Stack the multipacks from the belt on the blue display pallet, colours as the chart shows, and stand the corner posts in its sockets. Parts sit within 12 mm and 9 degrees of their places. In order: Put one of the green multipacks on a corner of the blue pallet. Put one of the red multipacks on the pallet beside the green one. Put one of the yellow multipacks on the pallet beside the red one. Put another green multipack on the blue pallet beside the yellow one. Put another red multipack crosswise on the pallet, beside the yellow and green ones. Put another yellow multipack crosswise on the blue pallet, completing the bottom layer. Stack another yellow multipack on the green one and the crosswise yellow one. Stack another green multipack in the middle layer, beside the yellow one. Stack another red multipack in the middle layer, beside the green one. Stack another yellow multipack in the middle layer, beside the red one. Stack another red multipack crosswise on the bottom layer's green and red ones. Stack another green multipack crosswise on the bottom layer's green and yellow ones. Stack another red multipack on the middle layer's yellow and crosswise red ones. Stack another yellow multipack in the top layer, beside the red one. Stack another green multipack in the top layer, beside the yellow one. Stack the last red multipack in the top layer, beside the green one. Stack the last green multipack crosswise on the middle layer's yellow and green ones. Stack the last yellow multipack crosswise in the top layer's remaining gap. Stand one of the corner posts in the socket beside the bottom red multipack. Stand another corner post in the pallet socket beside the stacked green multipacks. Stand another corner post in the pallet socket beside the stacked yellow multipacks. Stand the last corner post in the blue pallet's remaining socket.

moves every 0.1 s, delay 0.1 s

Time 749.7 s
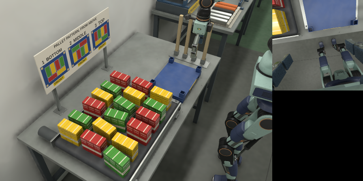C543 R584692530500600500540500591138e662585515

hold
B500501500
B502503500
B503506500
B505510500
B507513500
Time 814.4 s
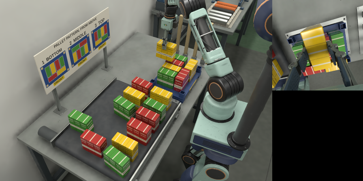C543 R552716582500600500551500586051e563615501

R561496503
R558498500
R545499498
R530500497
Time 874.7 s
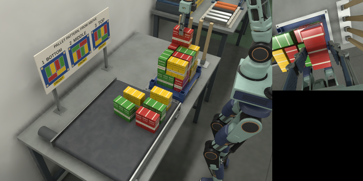C543 R575693590500600500551500586062e626590527

R493465483500488500540
R486478468500482500540
R481496454500480499540
R477508446500478499540
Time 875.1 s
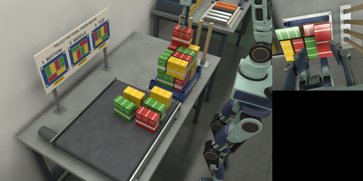C543 R572681582500600500536500593072e632588523

R477516444500477500540
R479521447499478500530
R479523449499478500500
R478525448499477500500
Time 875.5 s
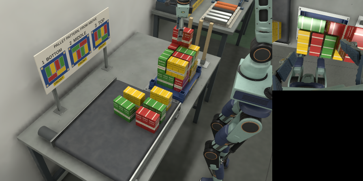C543 R562687559501600501503499600126e633586517

R478526448500477500500
R479528449500477500500
R480529450499478501500
R480530451499478501500
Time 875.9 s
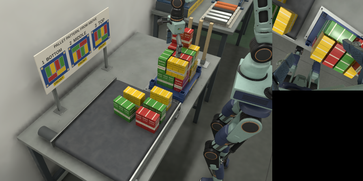C543 R553698536501600501468499595128e627588514

R480530452499478500500
R480533453499478500500
R481535454499478501500
R482540456500477501500
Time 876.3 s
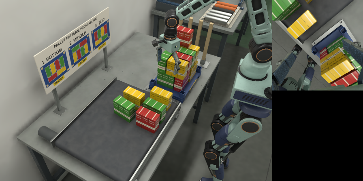C543 R545712515501600501439500579128e616592511

R484541463500478501500
R489536476499483501500
R495528488499488501500
R499514496
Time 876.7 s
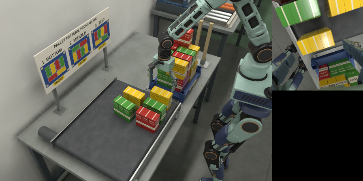C543 R538729499501600501417501556128e603601508

R500504499
hold
R500500501500500500500
R500501501
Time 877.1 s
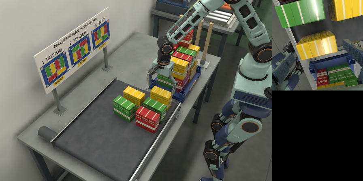C543 R538733498500600500414500552128e601602508

R502508501
R504516502
R503520502
R501519501e491508496
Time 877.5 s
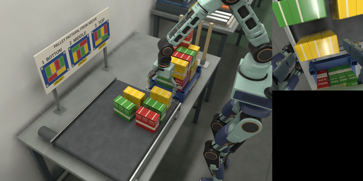C543 R539738498501600500414500551128e599604508

R500514500
R500507500500500500472
R500502500
hold
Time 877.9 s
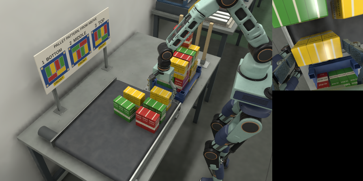C543 R539743498501600500414501552123e596606507

hold
hold
hold
R500498500
R500490500
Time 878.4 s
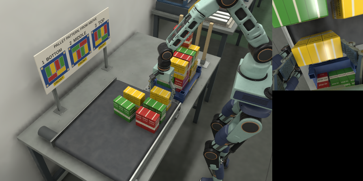C543 R539743498501600500414501552113e596606507

R500477500
R500458501
R501442503
R502438508
